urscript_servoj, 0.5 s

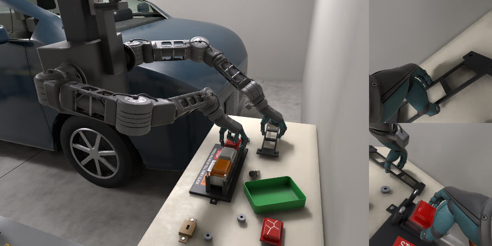R joints 83 11 -100 88 44 -74 88, 573 64 934, 3 0 -100, 100 0 3, 62, tips 14 6 124, 24 83 126, 7 83 125, -10 42 56. L joints 90 38 -118 71 66 -37 53, 708 279 887, 0 3 -100, -100 0 0, 53, tips 15 -11 124, 23 -80 126, 7 -79 125, -10 -43 56. Torso joints 369. Base. Camera 770 -866 1517, -36 82 -45, 93 37 -6
servoj([1.4555, 0.1939, -1.7475, 1.5351, 0.7678, -1.2862, 1.5392]) # right
rq_move(90) # right
set_thumb([0.014, 0.006, 0.124]) # right
set_index([0.024, 0.083, 0.126]) # right
set_middle([0.007, 0.083, 0.125]) # right
set_ring([-0.010, 0.042, 0.056]) # right
servoj([1.5794, 0.6580, -2.0567, 1.2376, 1.1590, -0.6376, 0.9173]) # left
rq_move(114) # left
set_thumb([0.015, -0.011, 0.124]) # left
set_index([0.023, -0.080, 0.126]) # left
set_middle([0.007, -0.079, 0.125]) # left
set_ring([-0.010, -0.043, 0.056]) # left
set_torso([0.369])
set_base([0.000, 0.000, 0.0000])

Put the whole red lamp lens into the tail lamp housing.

servoj([1.5267, 0.3081, -1.7144, 1.6599, 0.8265, -1.3222, 1.5041]) # right
rq_move(55) # right
set_thumb([0.015, 0.001, 0.124]) # right
set_index([0.024, 0.091, 0.126]) # right
set_middle([0.006, 0.092, 0.126]) # right
set_ring([-0.010, 0.040, 0.065]) # right
servoj([1.7035, 0.6750, -2.0622, 1.4211, 1.1336, -0.7610, 1.0358]) # left
rq_move(154) # left
set_thumb([0.016, -0.028, 0.122]) # left
set_index([0.023, -0.072, 0.124]) # left
set_middle([0.006, -0.071, 0.124]) # left
set_base([0.000, 0.000, -0.0001])
